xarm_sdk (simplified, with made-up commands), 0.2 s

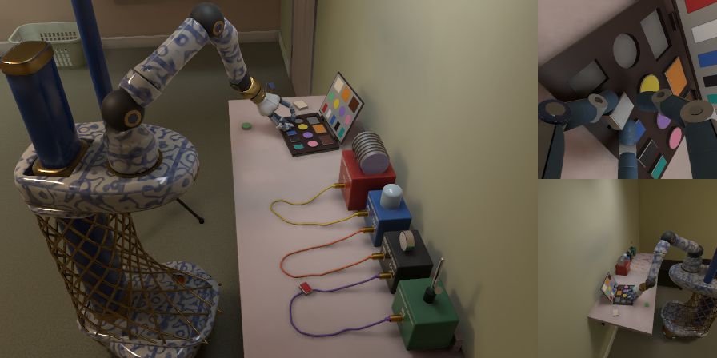R 471 437 37, 67 15 -73, 62 -66 43, 23, tips 0 -19 146, 15 9 145, -19 11 146. Base. Camera 573 -1028 1002, -9 76 -65, 99 12 0
arm.set_servo_cartesian([471.5, 436.9, 37.2, 149.6, -32.1, 60.6])
arm.set_gripper_position(137)
arm.move_thumb(0.0, -18.9, 146.2)
arm.move_index(15.4, 8.8, 145.4)
arm.move_middle(-18.5, 11.2, 146.3)
base.move(0.0, 0.0, 0.0)

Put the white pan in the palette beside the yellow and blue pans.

arm.set_servo_cartesian([473.4, 435.2, 36.2, 151.5, -36.4, 59.6])
arm.set_gripper_position(100)
arm.move_thumb(0.0, -16.6, 145.4)
arm.move_index(13.8, 8.3, 144.8)
arm.move_middle(-15.3, 7.5, 145.4)
